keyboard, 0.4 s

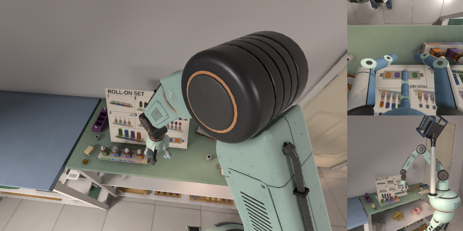R -62 645 297, 0 100 0, -81 0 59, 43, tips 0 -29 147, 26 15 146, -26 15 146. Base. Camera 1562, 0 78 62, 100 0 0

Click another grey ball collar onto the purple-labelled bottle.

> d91 f17 w6
